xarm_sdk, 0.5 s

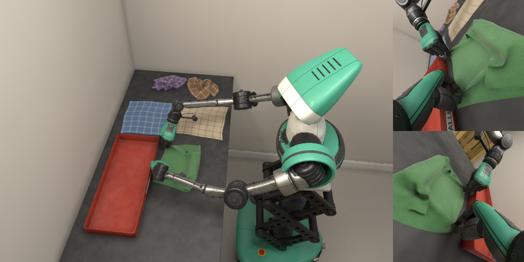R 647 -96 878, 26 0 -97, 8 100 3, 0, tips 13 38 125, 17 51 126, 6 46 62, -10 43 56, -22 42 51. L 654 91 864, 26 0 -97, -9 100 -2, 0, tips 10 -42 122, 17 -54 124, 7 -45 62, -10 -43 56, -22 -41 51. Base. Camera 352 1015 2229, 9 -67 -74, -99 -12 0
right.set_servo_cartesian([646.7, -96.1, 877.8, 178.5, 14.9, 174.8])
right.set_gripper_position(0)
right.move_thumb(13.3, 38.4, 125.3)
right.move_index(16.7, 51.3, 125.6)
right.move_middle(6.4, 45.6, 62.3)
right.move_ring(-10.3, 43.4, 55.8)
right.move_little(-22.0, 42.2, 50.7)
left.set_servo_cartesian([654.0, 90.6, 864.3, -178.8, 14.9, -174.8])
left.set_gripper_position(0)
left.move_thumb(10.4, -42.3, 121.8)
left.move_index(17.2, -54.2, 124.0)
left.move_middle(6.7, -45.4, 62.4)
left.move_ring(-10.4, -43.2, 56.0)
left.move_little(-21.9, -41.4, 51.3)
base.move(0.0, 0.0, 0.0)

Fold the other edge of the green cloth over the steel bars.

right.set_servo_cartesian([643.3, -96.1, 883.4, 178.2, 16.2, 174.8])
right.move_thumb(15.9, 51.2, 121.0)
right.move_index(18.5, 40.8, 121.9)
right.move_middle(6.4, 45.2, 62.7)
right.move_ring(-10.5, 43.4, 55.9)
right.move_little(-21.6, 42.2, 50.6)
left.set_servo_cartesian([648.8, 90.9, 877.0, -178.9, 15.8, -174.8])
left.move_thumb(15.9, -49.2, 119.9)
left.move_index(17.7, -46.7, 121.1)
left.move_middle(6.7, -45.4, 62.3)
left.move_ring(-10.6, -43.4, 55.6)
left.move_little(-21.3, -40.6, 51.7)
